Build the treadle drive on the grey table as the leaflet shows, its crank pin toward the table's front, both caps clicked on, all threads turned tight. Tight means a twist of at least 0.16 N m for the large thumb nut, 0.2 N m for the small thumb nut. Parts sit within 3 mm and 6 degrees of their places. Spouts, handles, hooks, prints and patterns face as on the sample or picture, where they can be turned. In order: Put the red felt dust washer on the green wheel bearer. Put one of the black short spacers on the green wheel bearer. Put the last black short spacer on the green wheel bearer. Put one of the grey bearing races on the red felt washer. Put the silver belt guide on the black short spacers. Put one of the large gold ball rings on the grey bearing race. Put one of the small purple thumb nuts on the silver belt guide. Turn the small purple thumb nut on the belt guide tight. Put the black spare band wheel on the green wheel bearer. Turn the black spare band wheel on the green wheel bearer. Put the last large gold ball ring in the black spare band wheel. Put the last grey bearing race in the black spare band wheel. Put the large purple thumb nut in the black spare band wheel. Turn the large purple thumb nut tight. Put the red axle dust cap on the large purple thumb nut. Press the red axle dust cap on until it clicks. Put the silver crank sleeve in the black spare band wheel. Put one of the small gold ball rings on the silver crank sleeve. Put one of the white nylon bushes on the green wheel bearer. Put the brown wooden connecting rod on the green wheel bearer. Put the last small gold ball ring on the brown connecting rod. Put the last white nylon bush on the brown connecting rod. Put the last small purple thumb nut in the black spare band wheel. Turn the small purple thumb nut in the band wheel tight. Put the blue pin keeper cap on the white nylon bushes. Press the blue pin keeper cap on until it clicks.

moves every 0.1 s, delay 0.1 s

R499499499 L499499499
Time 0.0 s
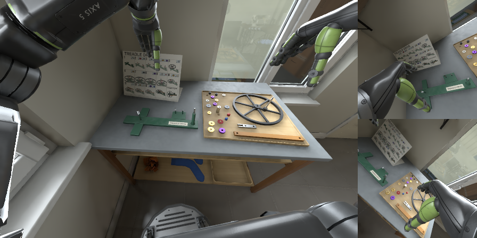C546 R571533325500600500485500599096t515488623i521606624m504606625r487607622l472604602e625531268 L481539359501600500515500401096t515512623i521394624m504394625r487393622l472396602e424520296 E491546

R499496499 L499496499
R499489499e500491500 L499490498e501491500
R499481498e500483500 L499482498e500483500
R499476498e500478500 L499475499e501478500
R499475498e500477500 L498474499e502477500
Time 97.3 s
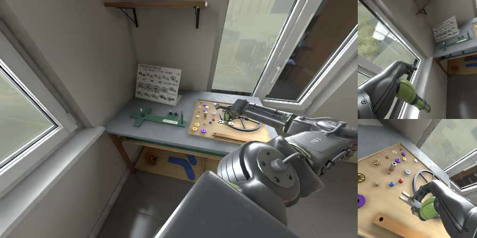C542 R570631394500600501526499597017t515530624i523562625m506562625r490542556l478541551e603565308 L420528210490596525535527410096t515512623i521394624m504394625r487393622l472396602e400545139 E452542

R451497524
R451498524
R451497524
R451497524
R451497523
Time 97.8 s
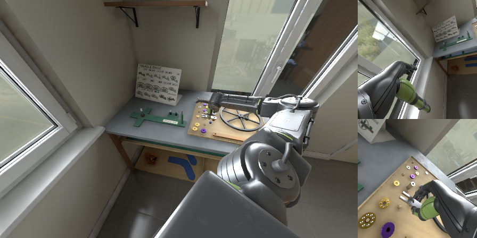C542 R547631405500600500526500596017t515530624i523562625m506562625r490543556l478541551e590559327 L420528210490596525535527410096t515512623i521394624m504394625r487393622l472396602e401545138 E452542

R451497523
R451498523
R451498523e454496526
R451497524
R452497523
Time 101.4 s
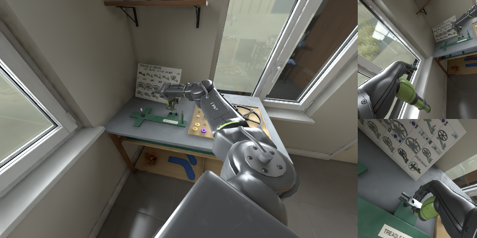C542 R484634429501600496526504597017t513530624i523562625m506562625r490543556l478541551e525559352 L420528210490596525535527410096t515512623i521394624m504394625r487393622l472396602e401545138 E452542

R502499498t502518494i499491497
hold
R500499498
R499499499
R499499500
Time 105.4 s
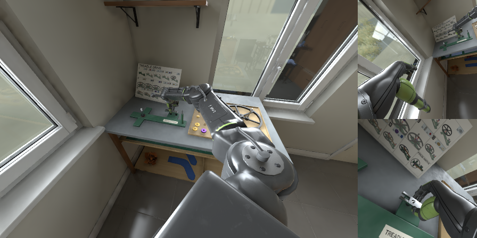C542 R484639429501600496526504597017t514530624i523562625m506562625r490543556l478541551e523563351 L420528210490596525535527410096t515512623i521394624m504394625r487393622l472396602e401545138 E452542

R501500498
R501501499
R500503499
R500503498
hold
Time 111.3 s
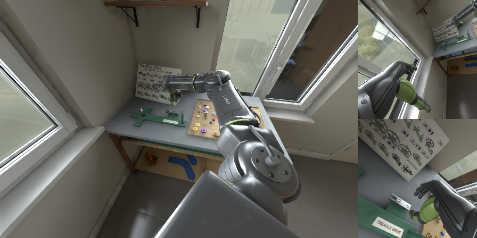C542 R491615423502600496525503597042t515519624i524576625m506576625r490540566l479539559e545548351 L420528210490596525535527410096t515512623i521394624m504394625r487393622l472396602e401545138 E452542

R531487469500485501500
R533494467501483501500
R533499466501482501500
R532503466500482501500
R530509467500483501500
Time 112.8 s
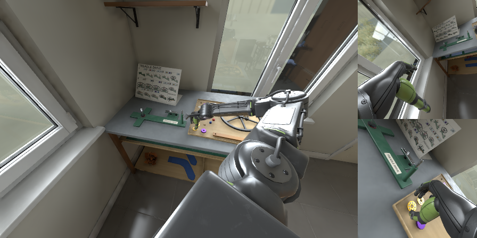C542 R524639390500600500478500598042t515519624i524576625m506576625r490540566l479539559e588557329 L420528210490596525535527410096t515512623i521394624m504394625r487393622l472396602e401545138 E452542

hold
hold
R499499500
R498499501
hold
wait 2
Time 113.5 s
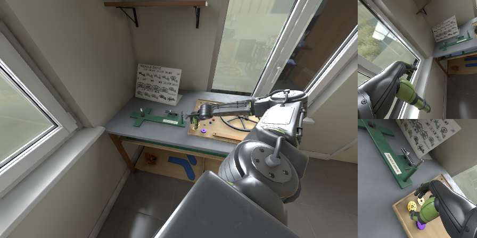C542 R523639390500600500478500598042t515519624i524576625m506576625r490540566l479539559e588557330 L420528210490596525535527410096t515512623i521394624m504394625r487393622l472396602e401545138 E452542

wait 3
R503507499500499499500
R506514499
R504516499
R501515499
R500512500
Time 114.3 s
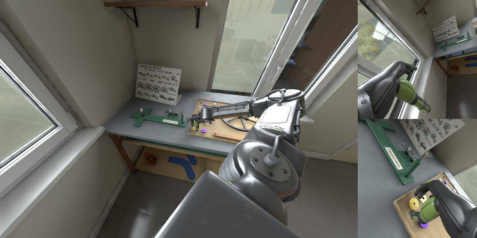C542 R525646390500600500477500597042t515519624i524576625m506576625r490540566l479539559e586557332 L420528210490596525535527410096t515512623i521394624m504394625r487393622l472396602e401545138 E452542

R500509500
hold
R500502499499500500500
hold
Ri500499501
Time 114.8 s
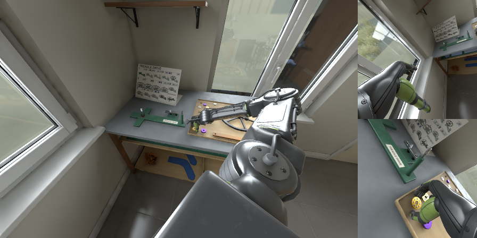C542 R525648390500600500477500597043t515519624i524576625m506576625r490540566l479539559e585557333 L420528210490596525535527410096t515512623i521394624m504394625r487393622l472396602e401545139 E452542

hold
R500501500t501500501
R501499500
R501497500
R500497500
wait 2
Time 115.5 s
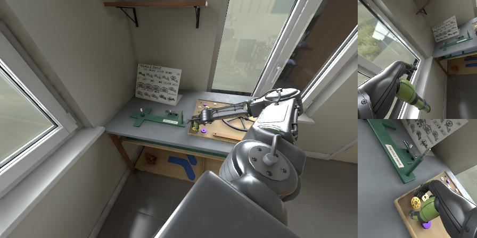C542 R525647390500600500477500597042t515518625i524575626m506576625r490540566l479539559e586557332 L420528210490596525535527410096t515512623i521394624m504394625r487393622l472396602e401545138 E452542

Rt500506499i500493499m500496500
hold
Ri500494500m500496501
Rt500504500i500496500m500496500
Ri500496500m500495500
Rt500498501i500499500m500494500
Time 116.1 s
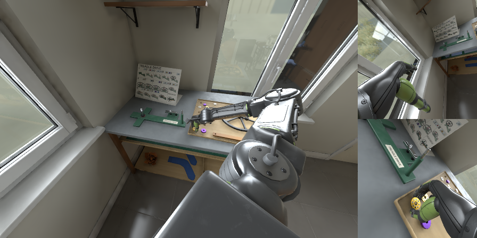C542 R525647390500600500477501597030t515524624i524568626m506570625r490540566l479539559e586557332 L420528210490596525535527410096t515512623i521394624m504394625r487393622l472396602e401545138 E452542

Rt500498500m500495500
R500499499t500503499i499498499m500499499
Rt500509498i499495499m500498498r500500498l500501499
Rt500511498i499494499m500497498r500500497l501500497
Rt500508499i499495499
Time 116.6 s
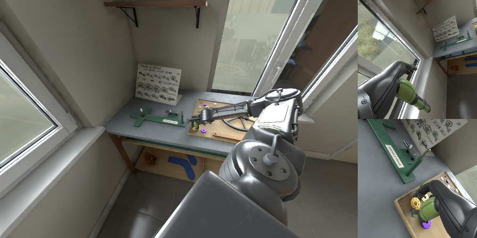C542 R525647390500600500477501597029t515525624i524568625m506568625r490540566l479539559e586557332 L420528210490596525535527410096t515512623i521394624m504394625r487393622l472396602e401545138 E452542

Rr500500497l501500497
Ri499495499m500496499r500500497l500500497
hold
Rr500500497l500500498
Ri499494499l500501498
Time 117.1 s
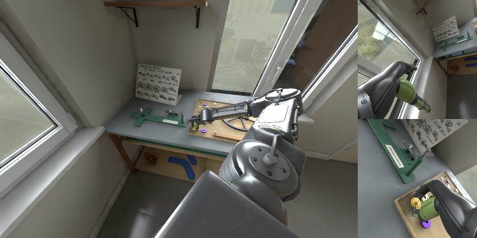C542 R525647390500600500477501597028t515526624i524567626m506568625r490540560l479539554e586557332 L420528210490596525535527410096t515512623i521394624m504394625r487393622l472396602e401545138 E452542

Rt501508498r500501497
Rl500501498
Rr500501498
Ri499494498m500495499l500501499
Rt500508498r499501499l500501499
Rt500509498
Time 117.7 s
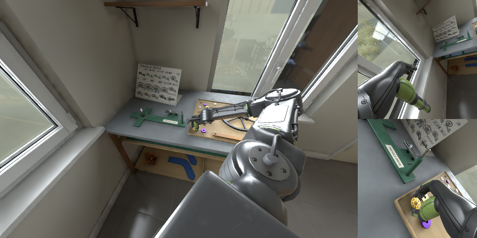C542 R525647390500600500477501597027t515526624i524567626m506568625r490541557l479540552e586557332 L420528210490596525535527410096t515512623i521394624m504394625r487393622l472396602e401545138 E452542

Rm500495498r499501499
R500498499r500501499l500501500
R500495499t501510498i499493498
R500490499500499500500
R500485499500498500500
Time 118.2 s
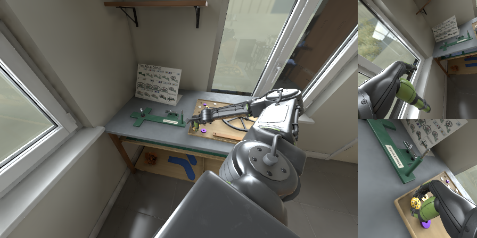C542 R525646390500600499477501597027t515526624i524567625m506568625r490542556l478542551e587557331 L420528210490596525535527410096t515512623i521394624m504394625r487393622l472396602e401545138 E452542

R499476500501495500500
R499467500500491500500
R500463500500490500500
R499464500500489500500
R499470501500491500500
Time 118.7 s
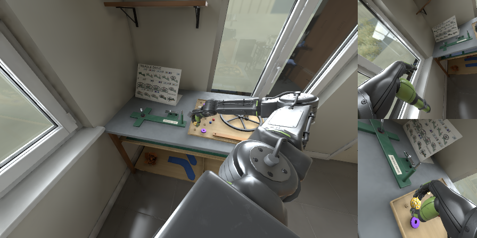C542 R525630389500600500464500593027t515525624i524567625m506568625r490543556l478542551e594557324 L420528210490596525535527410096t515512623i521394624m504394625r487393622l472396602e401545138 E452542

R499479500500494500500
R499488500500496500500
hold
hold
hold
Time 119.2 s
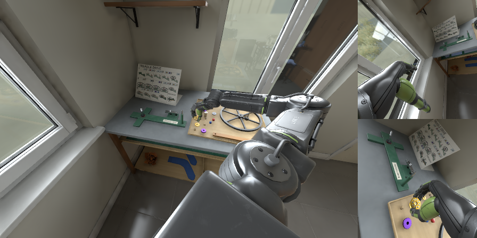C542 R525622390500600500456500590027t515525624i524567625m506568625r490543556l478542551e595557322 L420528210490596525535527410096t515512623i521394624m504394625r487393622l472396602e401545138 E452542

hold
hold
B505499500
B517495500
B532491500
B544489500
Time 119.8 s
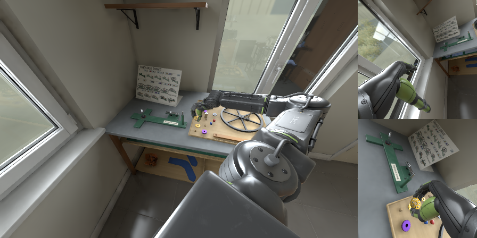C542 R524622391500600501456499590027t515525624i524567625m506568625r490543556l478542551e593557325 L419528211489596525535528411096t515512623i521394624m504394625r487393622l472396602e399546141 E452542

B551487500
B551487500
B545488500
B534491500
B520495500
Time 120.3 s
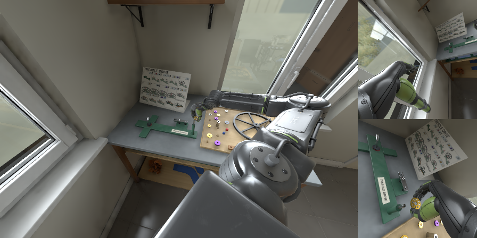C542 R526623389500600500456501590027t515525624i524567625m506568625r490543556l478542551e597557318 L420528210490597524535526410096t515512623i521394624m504394625r487393622l472396602e403545135 E452542

hold
hold
hold
hold
hold
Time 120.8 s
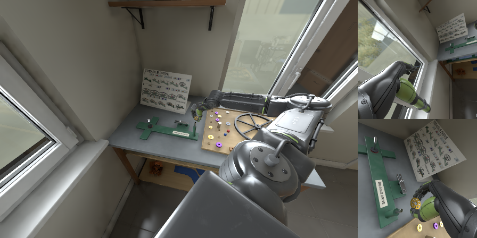C542 R525622390500600501456499590027t515525624i524567625m506568625r490543556l478542551e595557323 L420528210489596525535527410096t515512623i521394624m504394625r487393622l472396602e400546139 E452542

hold
hold
hold
Rt500511497i500494499m500496499
hold
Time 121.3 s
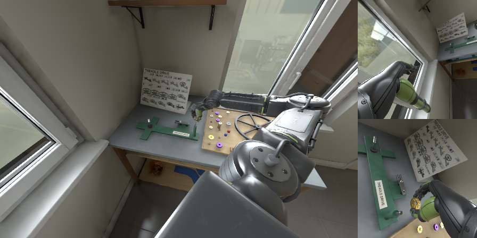C542 R525623390500600500456500590027t515525624i524567625m506568625r490543556l478542551e595557322 L420528210490596525535527410096t515512623i521394624m504394625r487393622l472396602e401545138 E452542

R496499500
R487499502500499500500
R476500504500498500500
R464500505500497500500
R455499506500496500500
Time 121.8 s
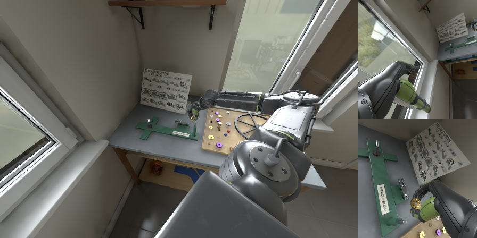C542 R518623391500600500454500589027t515526624i525567625m506568625r490543556l478542551e592556326 L420528210490596525535527410096t515512623i521394624m504394625r487393622l472396602e401545138 E452542

R450499506500496500500
R448499506500496500500
R447499507500496500500
R446499507501495500500t502510498
R446499507501495500500e455496524
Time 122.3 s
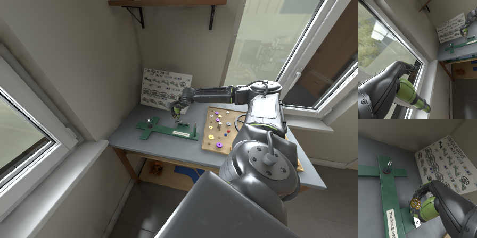C542 R490623394500600500447500585027t515526624i525567625m506568625r490543556l478542551e573555341 L420528210490596525535527410096t515512623i521394624m504394625r487393622l472396602e401545138 E452542

R448499506500496500500e455496519
R447498506500496500500e453498515
R449499506501496500500e453499512
R453498506501496500500
R461498505501496500500
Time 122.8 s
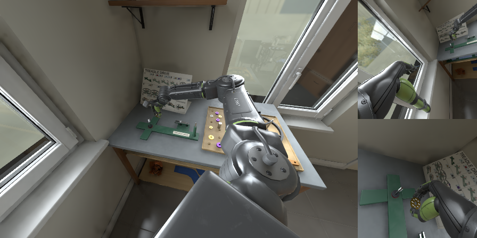C542 R459623398501600500439501579027t516526624i525567625m506568625r490543556l478542551e543554352 L420528210490596525535527410096t515512623i521394624m504394625r487393622l472396602e402546138 E452542

R472499503
R484499502500499501500
R494498501
hold
hold
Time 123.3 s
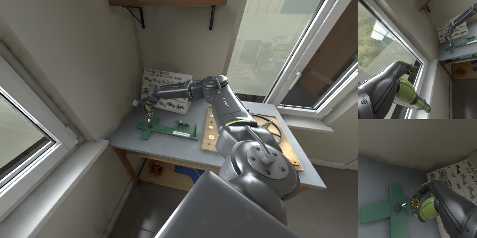C542 R450623399500600500437500578027t516526624i525567625m506568625r490543556l478542551e535554352 L420528210490596525535527410096t515512623i521394624m504394625r487393622l472396602e402546138 E452542

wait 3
R502499499
hold
hold
R501498500
hold
hold
